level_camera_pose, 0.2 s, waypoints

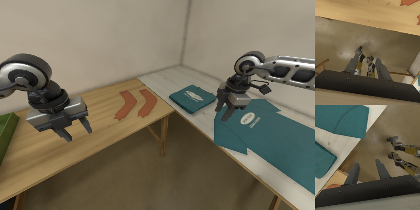R 270 315 316, 0 100 0, 0 0 -100, 47. L -260 295 206, 0 100 0, 85 0 52, 49. Base. Head 0 40. Camera 1367, 0 64 76, 100 0 0
R567579329500600500500500400047 L435574302500600500585500552049 B500500500 E500500

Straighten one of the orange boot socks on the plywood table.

R568579329500600500500500400047 B554500500
